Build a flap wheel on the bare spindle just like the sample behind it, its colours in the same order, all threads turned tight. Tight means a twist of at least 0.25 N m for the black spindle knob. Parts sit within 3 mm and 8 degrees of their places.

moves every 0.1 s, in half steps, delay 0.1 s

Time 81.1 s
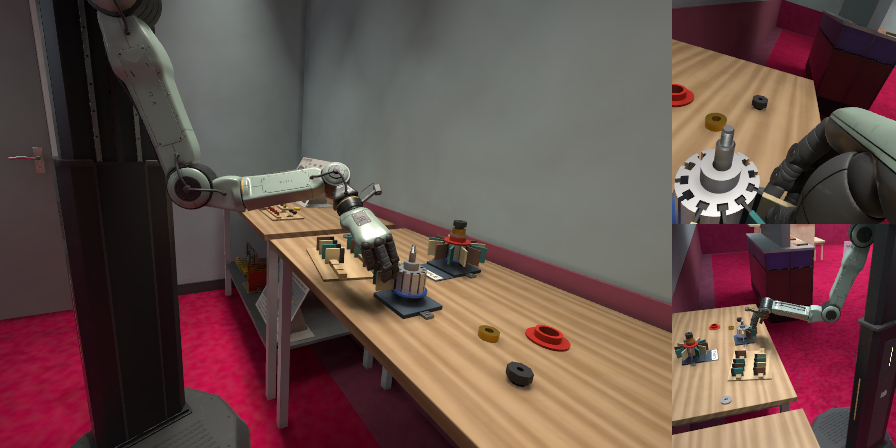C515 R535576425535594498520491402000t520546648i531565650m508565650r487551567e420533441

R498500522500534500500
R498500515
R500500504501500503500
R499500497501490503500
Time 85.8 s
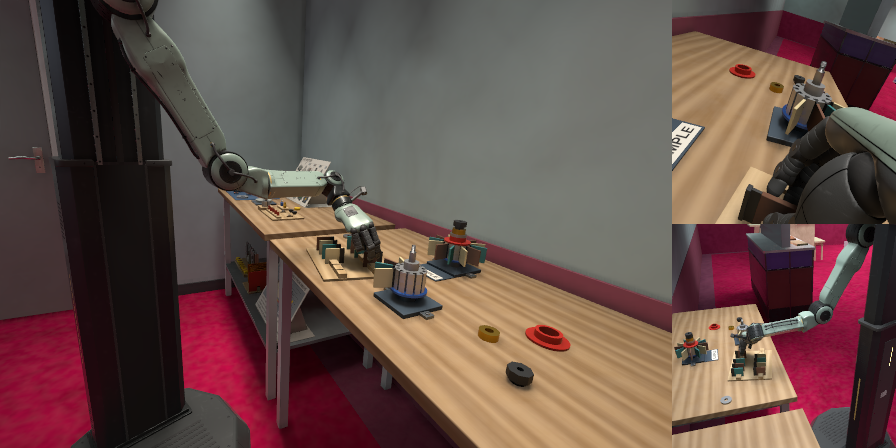C515 R533584481537593497526486405013t520540648i530572650m508572650r487548580e429526463

Ri500495500
Rt500504500i500494500m500495500
Rt500503500i500494500m500495500
Rt500503500i500494500m500495500
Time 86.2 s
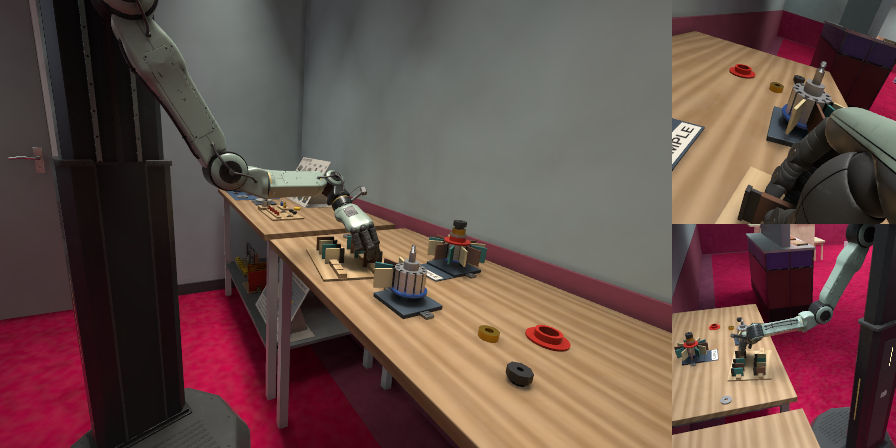C515 R533584481537593497526486405003t520544649i531566651m509566650r487548580e429526463

Rt500502499i500498499m500499499
Rt501509497i499497498m499498498r500500497
Rt501515495i498494497m499495497r500500496
Ri498493497m499494497
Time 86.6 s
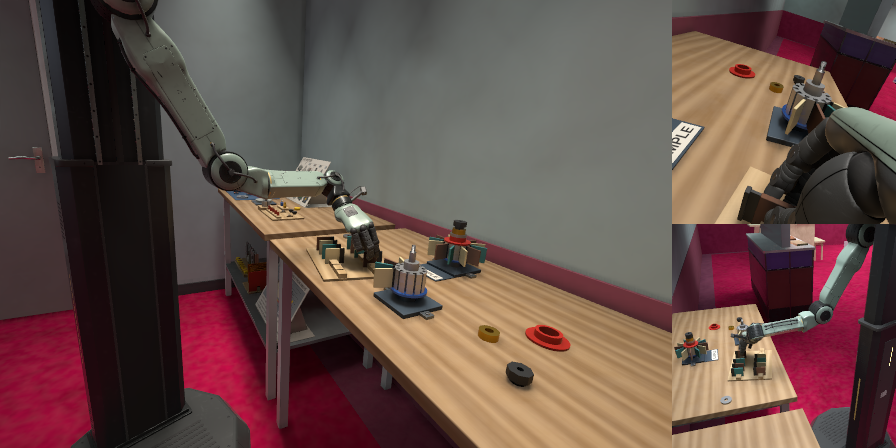C515 R533584481537593497526486405001t520545648i531565650m508565650r487548577e429526463

Rt502514496i498492497m500493497r500500497
R500496500r500500497
R500492500i499492497r500500497
R500478500r500501497
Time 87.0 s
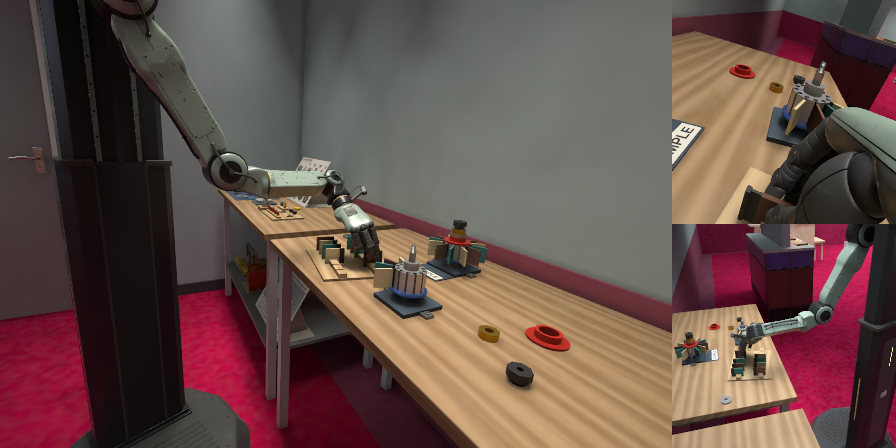C515 R533583481537593497526486405000t520545648i530565650m509565650r487548573e429526463

R499460497t501514495r500501497
R498438487500498500500
R497426475500496500500r500501497
R492430451500492500500
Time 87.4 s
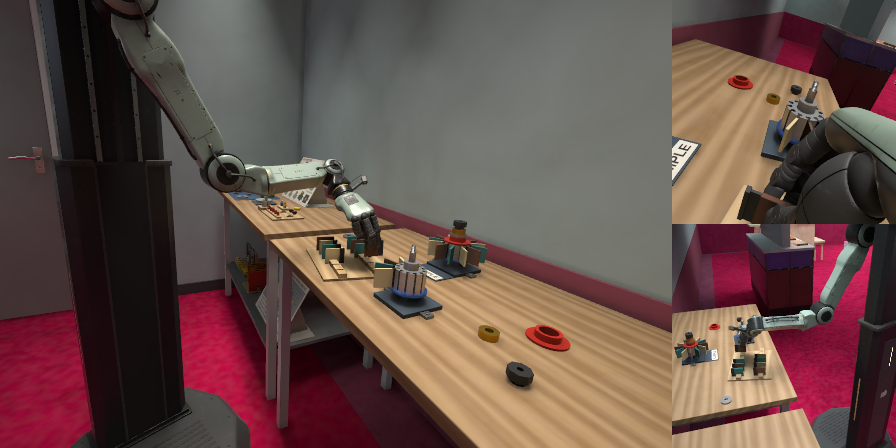C515 R532570479537593498528487405000t520546648i531565650m509565650r487550570e427527461

R487444425500488500500
R487462408502486501500r500502499
R489476402502486501500
R494480401500486500500
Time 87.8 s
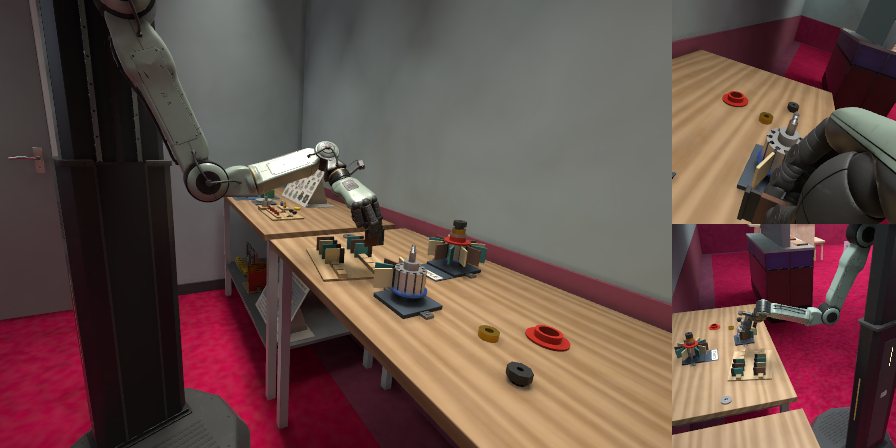C515 R530561460536593503538488408000t520546648i531565650m509565650r487552568e418533450

R501482401500484500500
R510482401500484500500
R517482401501486498500
R522484406501486498500
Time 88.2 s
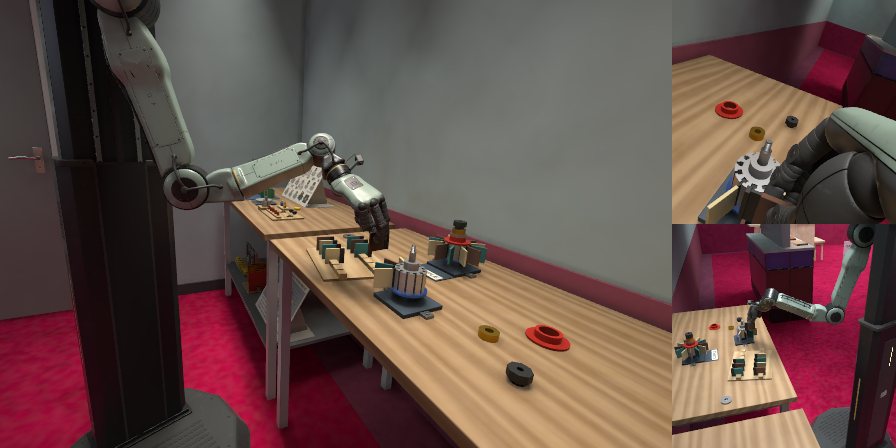C515 R532556438535593508549489414000t520546648i531565650m509565650r487552568e414535441

R525490412500486500500
R523504423500488500500
R518518439500492500500
R512524465500496500500
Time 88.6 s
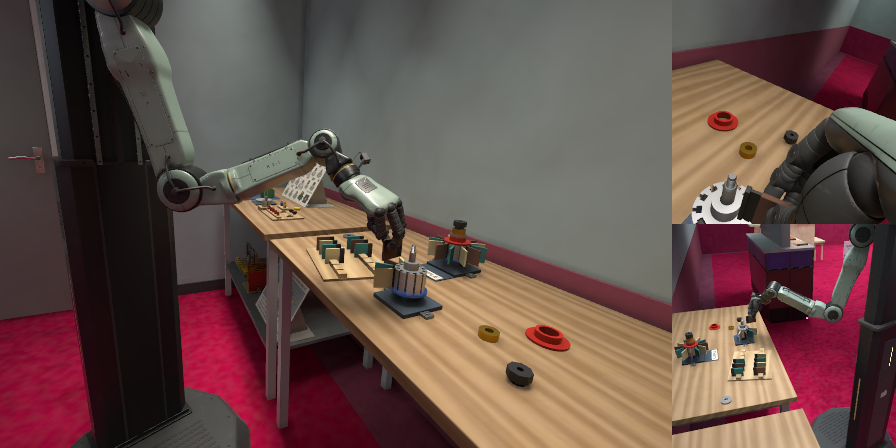C515 R537557421533594513558490419000t520546648i531565650m509565650r487552568e415535436

R505524487
R501514498
hold
R499500502
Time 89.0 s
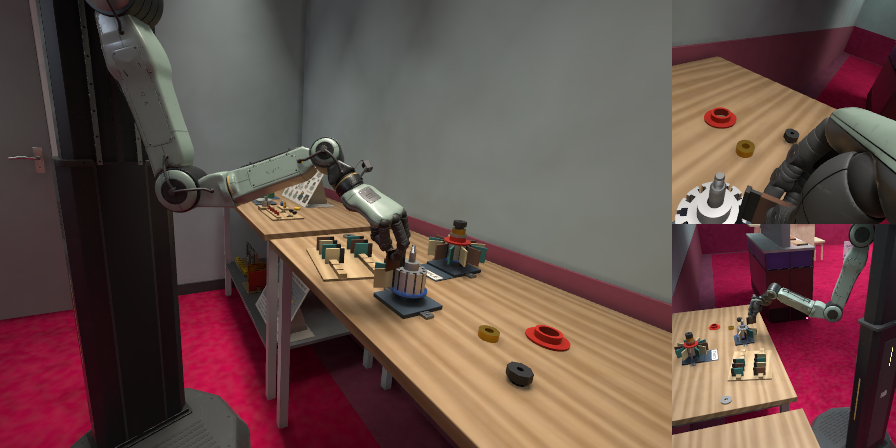C515 R537560419533593513558490419000t520546648i531565650m509565650r487552568e415535435

hold
hold
R499504502501506503500
R500508504502512504500
R501510503501510503500
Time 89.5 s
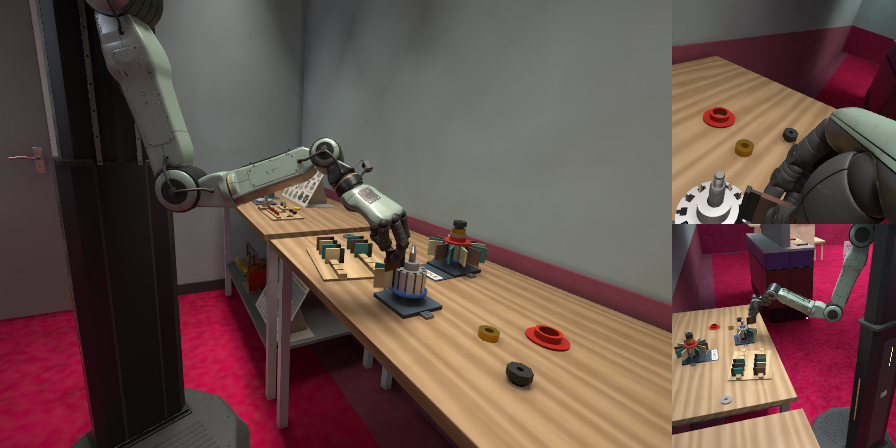C515 R537561420533594512555491417000t520546648i531565650m509565650r487552568e416535436

R500510500t502514495
R500510500
R500510500
R500510500
